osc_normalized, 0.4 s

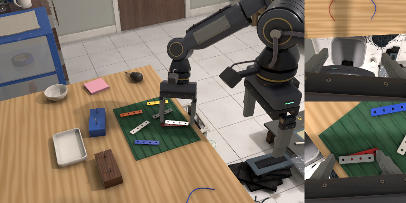R 522 -395 25, 17 38 -91, 91 -41 0, 85. L 442 -60 253, 0 0 -100, 0 -100 0, 110. Camera 733 352 686, -14 -79 -60, -97 22 -6

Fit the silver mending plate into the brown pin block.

[0.004, 0.001, -0.018, 0.000, 0.000, 0.000, 0.18, 0.000, 0.000, 0.000, 0.000, 0.000, 0.000, -1.00]
